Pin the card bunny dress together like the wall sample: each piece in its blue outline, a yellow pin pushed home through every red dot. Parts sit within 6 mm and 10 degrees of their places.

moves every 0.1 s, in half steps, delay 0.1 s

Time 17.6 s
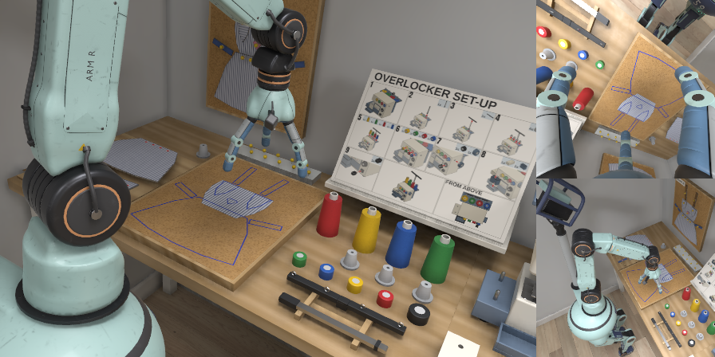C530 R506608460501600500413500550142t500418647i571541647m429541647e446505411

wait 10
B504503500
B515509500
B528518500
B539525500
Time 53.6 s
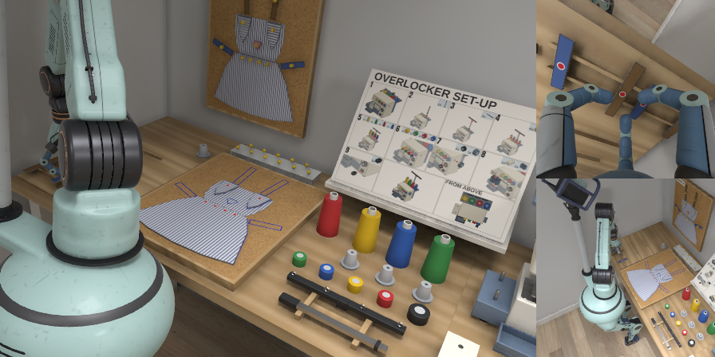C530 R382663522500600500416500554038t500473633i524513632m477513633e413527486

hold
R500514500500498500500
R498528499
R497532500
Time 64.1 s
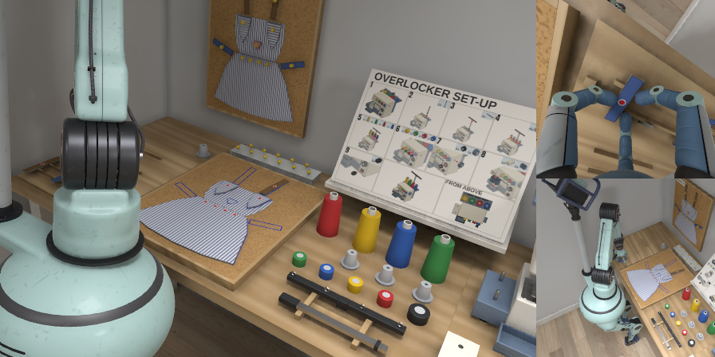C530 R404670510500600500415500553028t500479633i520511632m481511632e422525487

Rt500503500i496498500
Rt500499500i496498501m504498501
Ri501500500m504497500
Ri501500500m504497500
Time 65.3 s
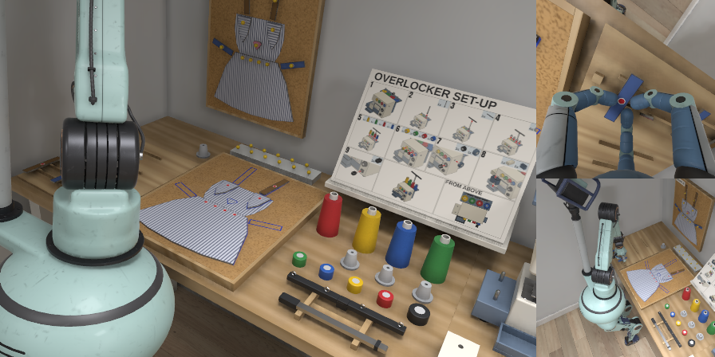C530 R407662509500600500417500555017t500479633i512509631m489508631e427520480

R586474483500528500500
R592492482500532500500
R595500482500534500500
R595500482498534499500
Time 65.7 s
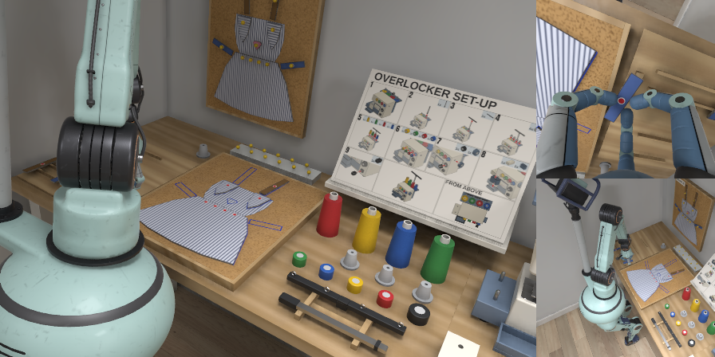C530 R427659506499600500432499573017t500479633i512508631m489508631e438516474

R595500482498534499500
R595500482500534497500
R596500480500536497500
R595500482501536498500
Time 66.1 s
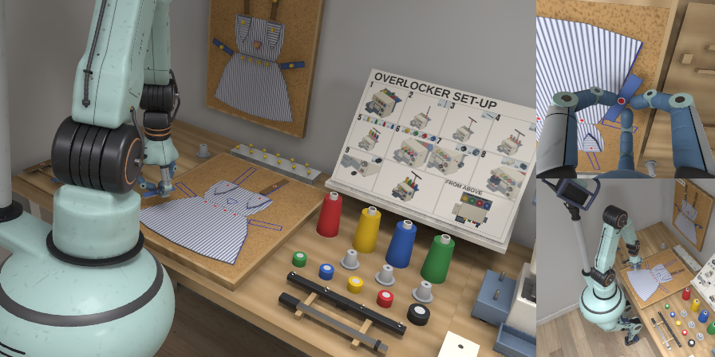C530 R448659502500600500453500588017t500479633i512508631m489508631e447515471

R595500485500534500500
R596500483498534499500
R596500483500536497500
R596500483500536497500
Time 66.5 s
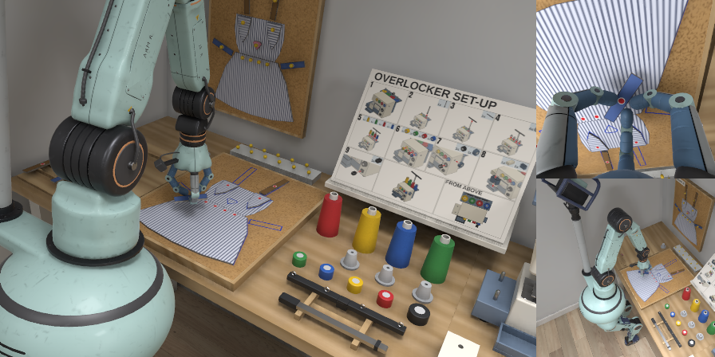C530 R469659498499600500478500598017t500479633i512508631m489508631e456515469

R596500483498534499500
R597502482498534499500
R596502483500534497500
R596502483500534497500
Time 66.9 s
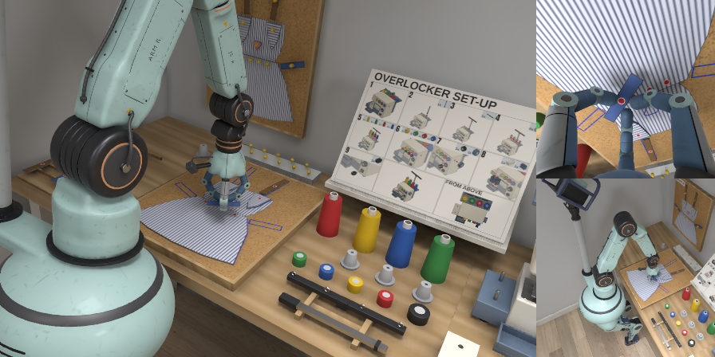C530 R490659494499600500504500600017t500479633i512508631m489508631e465518467

R593508484498532499500
R588518484498526499500
R568524487501514498500
R545526491501504498500
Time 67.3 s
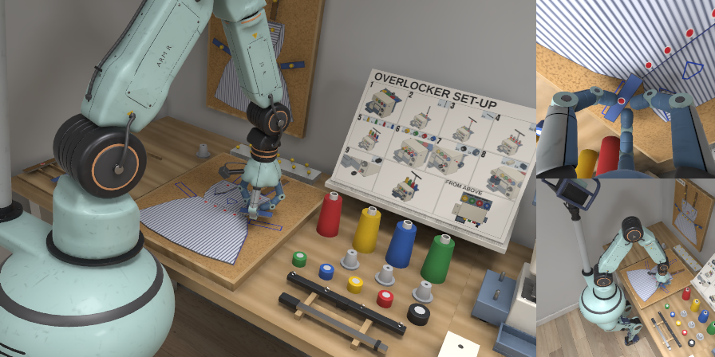C530 R509662491499600500523500597017t500479633i512508631m489508631e476523467

R521518496
hold
hold
hold
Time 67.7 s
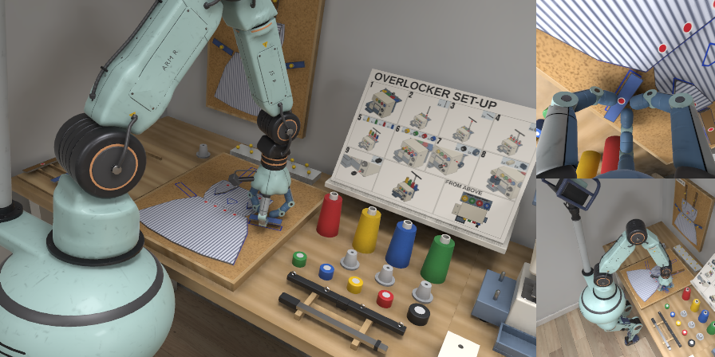C530 R511665490500600500523500597017t500479633i512508631m489508631e478524468

R503506500
R504514501
R504516501
R504514501
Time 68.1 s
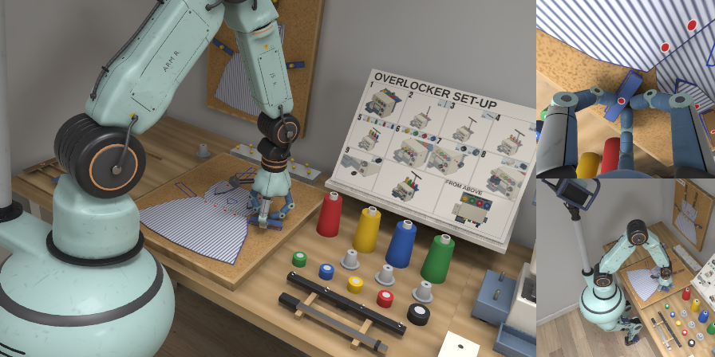C530 R512667490500600500523500597017t500479633i512508631m489508631e480526469

R503508500
Ri499498499
R500502500t500502498i502499500m498498500
Rt500499499i506502501m493501501
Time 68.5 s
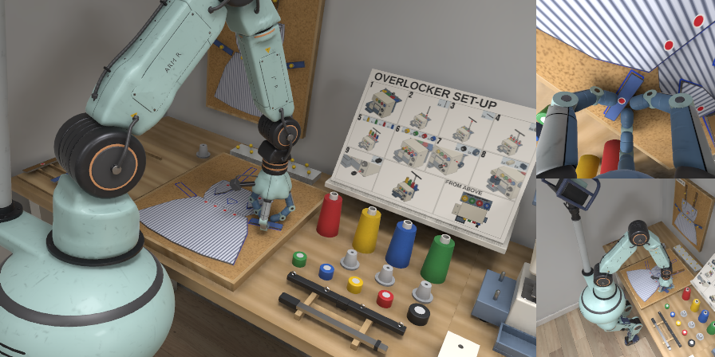C530 R512668490500600500523500597017t500479633i512509631m489509631e481527470

Rt500497500i509503502m490503502
Rt500496501i509504502m490504502
Ri505502501m494503501
Rt500499500
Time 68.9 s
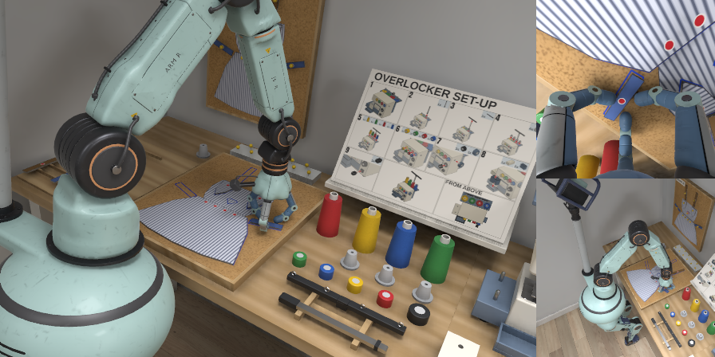C530 R512668490500600500523500597032t500476633i521512633m479512633e481527470

hold
R499496502t500498500i503502500m498501500
R493478502
R485462503m498501500
R457458510t500499500
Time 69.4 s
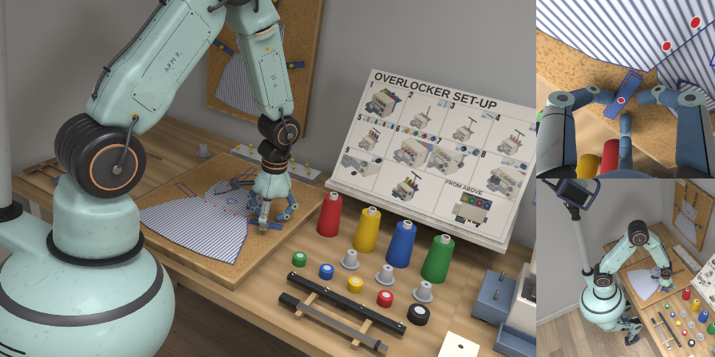C530 R511665491500600500523500597037t500474633i523513633m477513633e477524468

R430464519500498500500
R412480526
R404496527499496502500
R402502526499496502500
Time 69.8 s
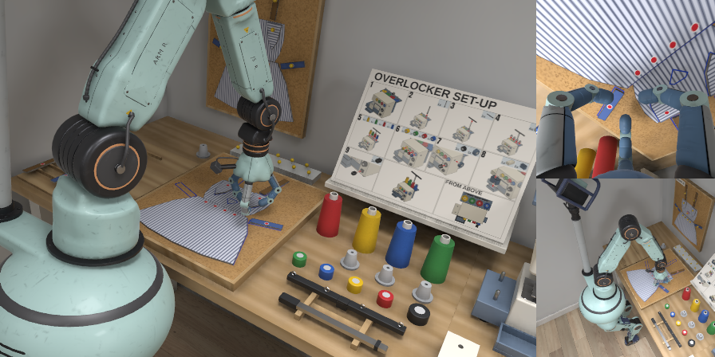C530 R495659495500600500521500598038t500473633i524514633m477513633e466518468

R401504527500496500500
R399504526500496500500
R399504526500496503500
R400502529500496503500
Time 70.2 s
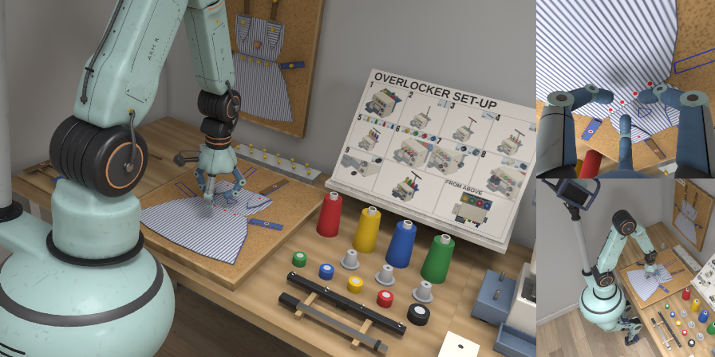C530 R473660500501600499518500598038t500473633i524514633m477513633e457517471

R400502529502496501500
R401504527502496501500
R401504527500496503500
R400504529499496502500
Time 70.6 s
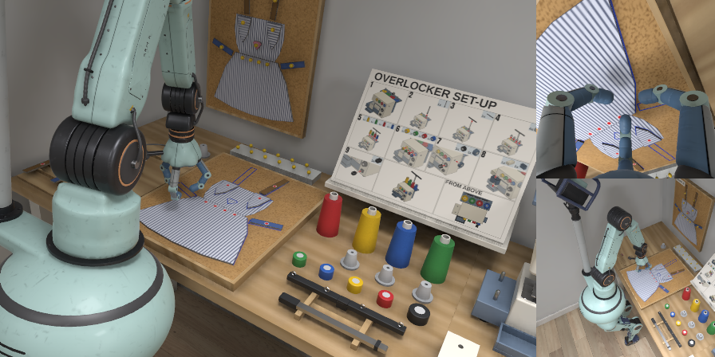C530 R451660506501600500515500599038t500473633i524514633m477513633e447517475

R400504529500496500500
R401504527502496501500
R401504527500496503500
R400506529500496503500
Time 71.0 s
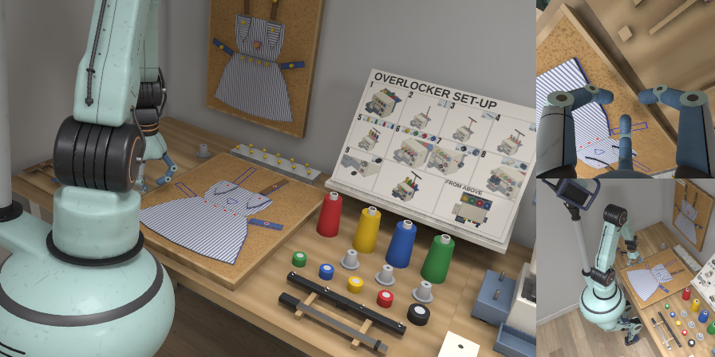C530 R429661512501600500512500599038t500473633i524514633m477513633e437519479

R400506529500496503500
R400504529499496502500
R400504529500496500500
R398504527502494501500
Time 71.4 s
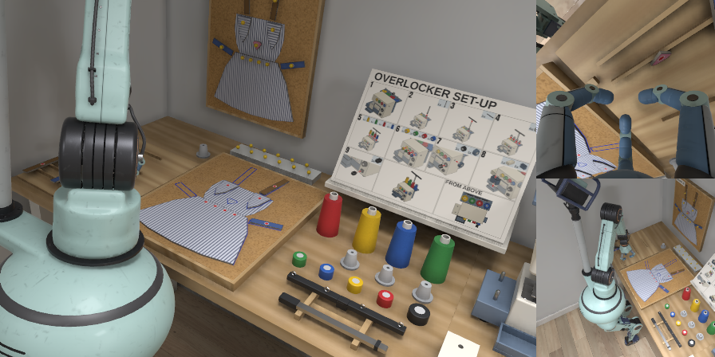C530 R407662518501600499509500600038t500473633i524514633m476513633e425522484

R400504529
R402504528500496503500
R408504525499496502500
R427502519
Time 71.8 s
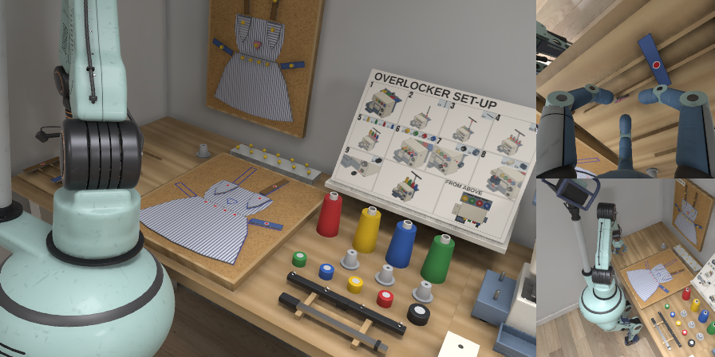C530 R385662524501600500506500600038t500473633i524514633m476513633e413528487

R449500514502498501500
R474500508
hold
hold
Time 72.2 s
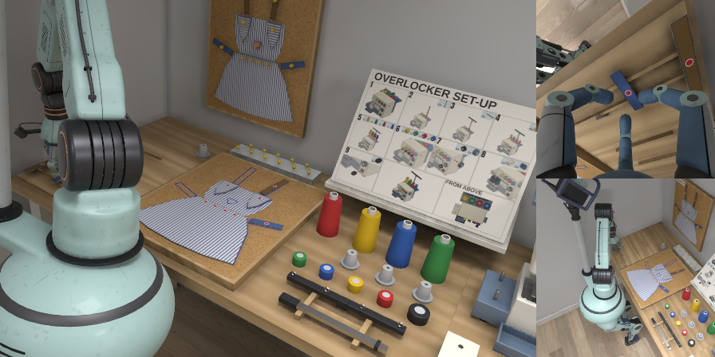C530 R376663527500600500505500600038t500473633i524514633m476513633e409530488

hold
hold
R502514501500498500500
R502528501500496500500
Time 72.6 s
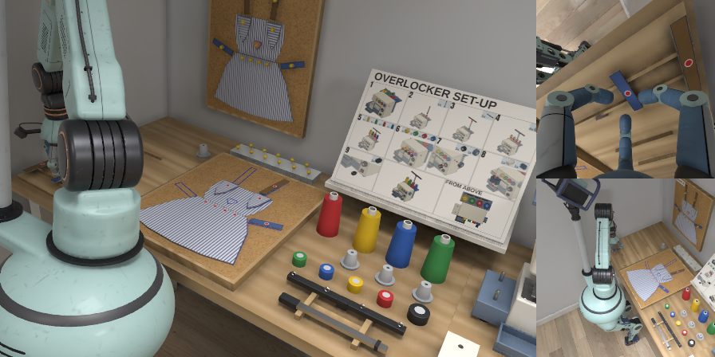C530 R376663527500600500505500600038t500473633i524514633m476513633e409530489

R502532501
R502530501500498500500t500506500i495497500m504498500
R502518501
Rm504498500
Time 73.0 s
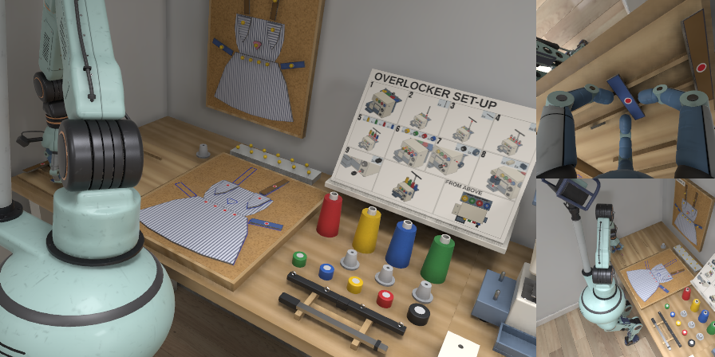C530 R376670527500600500502500600034t500476633i522513633m478513632e408534492

Rt500503500i495497500m504498500
Ri495497500m504498500
Rt500502500m504498500
Rt500498500i500500499m504498500
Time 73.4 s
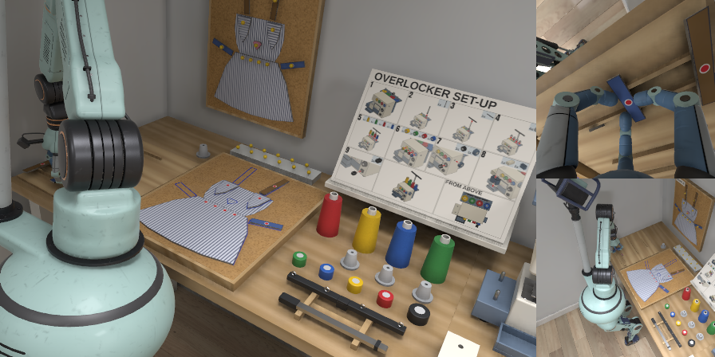C530 R376669527500600500502500600025t500480633i517510633m482510633e408534491

Rm505498500
Ri500500499m505498500
Rt500501499i498499499m501500499
Rt500504499i495497498m503499498
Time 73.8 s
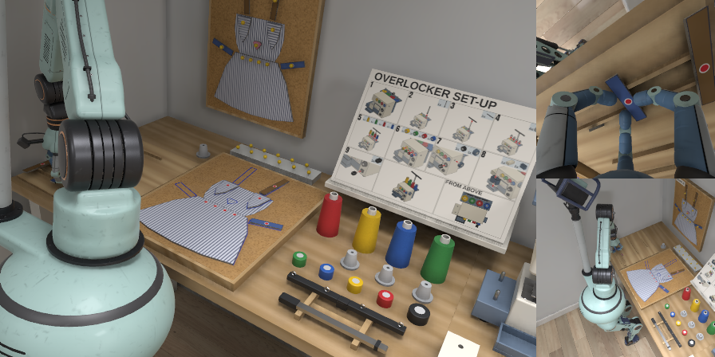C530 R376669527500600500502500600024t500478633i518510633m485508633e408534491

Rt500505498i494497497m503498497
R501498498i494497497
R506480499
R514460498500496500500
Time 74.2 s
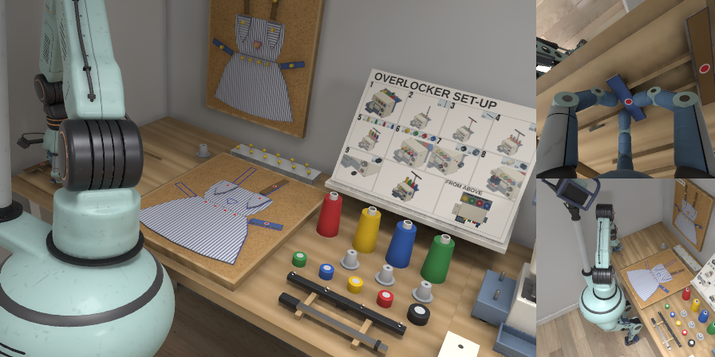C530 R377669527500600500502500600020t500481632i517510633m485506631e408532491

R540450498500486500500m503501499
R566456496499474502500
R588472494499462502500
R600490494500452500500
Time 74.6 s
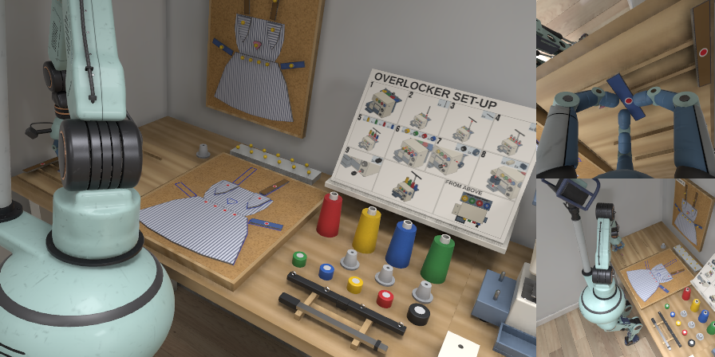C530 R387659526499600500488500599020t500482631i518510633m485506631e419525485

R605500495498448499500
R603500494498448499500
R605500492501448498500
R603500494501448498500
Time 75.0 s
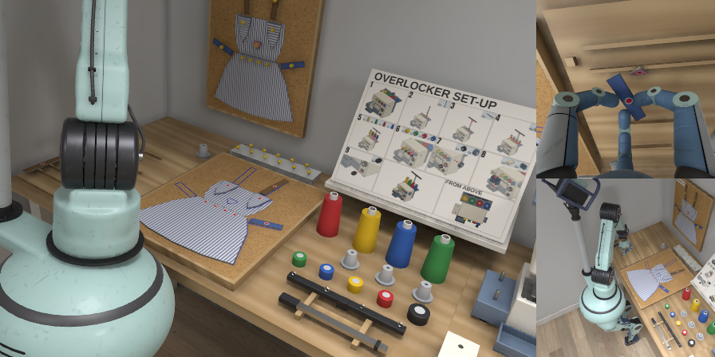C530 R410659525499600500452500588020t500482631i518510633m486506631e430521483

R603500494500446500500
R603500494500446500500
R603502494500448497500
R602502495500448497500
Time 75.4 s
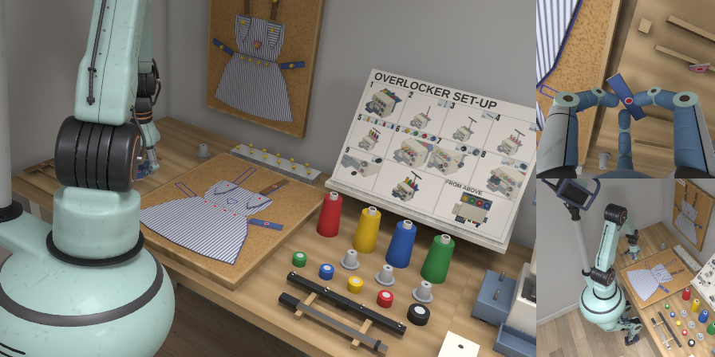C530 R433659523499600500421499562020t500482631i518510633m486506631e441520481

R599508496500454500500
R594518496500462500500
R571524497501478498500
R545526497500492497500
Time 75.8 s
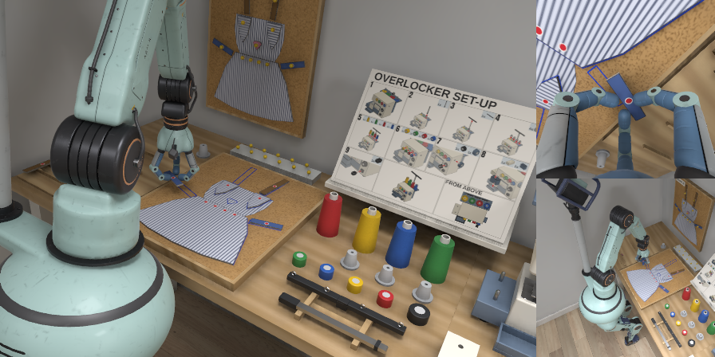C530 R454662522499600500406499535020t500482631i518510633m486506631e451522482

R521516499500498497500
hold
Rt500501500i494496496m503502499
hold
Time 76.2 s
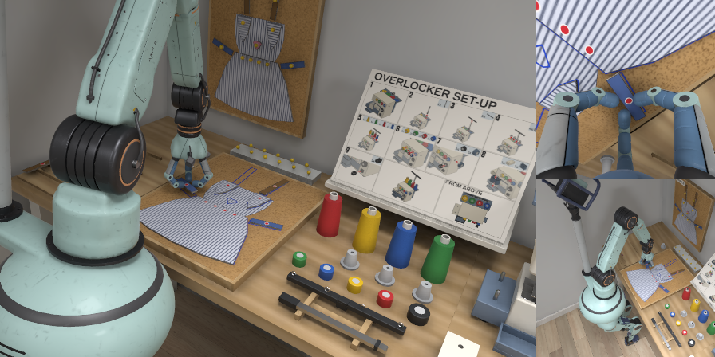C530 R458665522500600500406500533020t500482631i518510633m486506631e452524484

R499502502
R498508503
R496514505
R496516505
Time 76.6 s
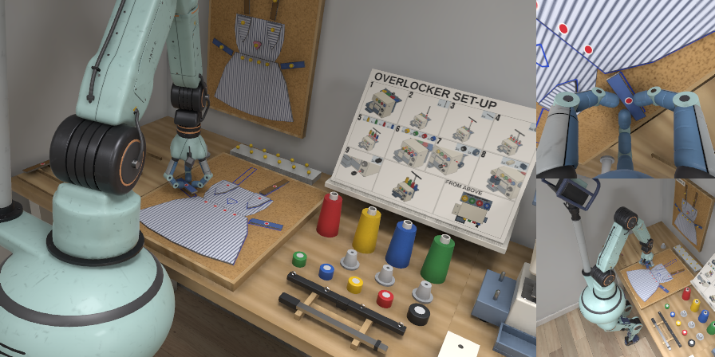C530 R458666523500600500406500533020t500482632i518510633m486507631e452525485

R498514506
hold
R500502500i495497497m502502500
Rt500500499i498499499m501501500
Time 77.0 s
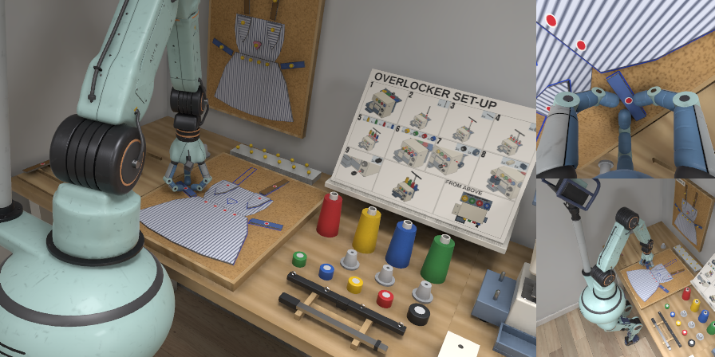C530 R458668523500600500406500533020t500482632i518510633m486507631e452526487

Rt500499500i501501500m499501500
Rt500497500i503502500m497502500
Rt500495500i505503500m495503500
Ri503502500m495503500
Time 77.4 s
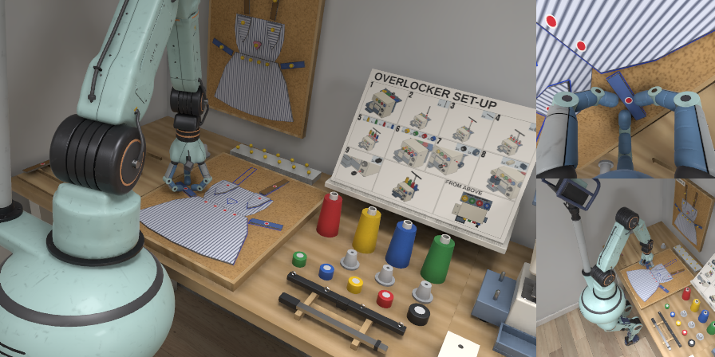C530 R458668523500600500406500533026t500479632i520512633m483508631e452526487

Rt500497501m496503501
hold
R499498502t500495501i504502500m494504501
R494480501t500492501i506503500m493505501
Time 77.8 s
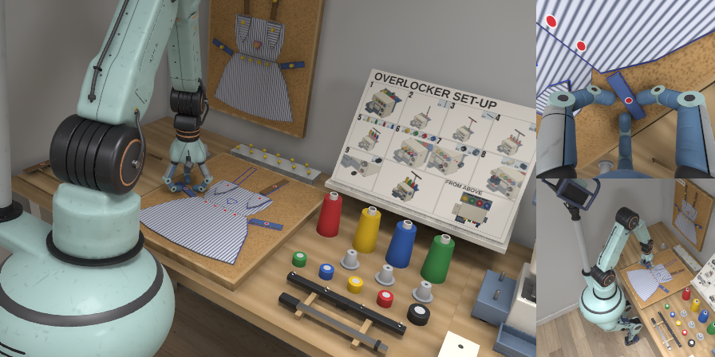C530 R458668523500600500406500533033t500475633i522513633m479511632e452526487

R485462503
R457458507500502500500t500496500
R430466512500504503500
R412482516500504503500
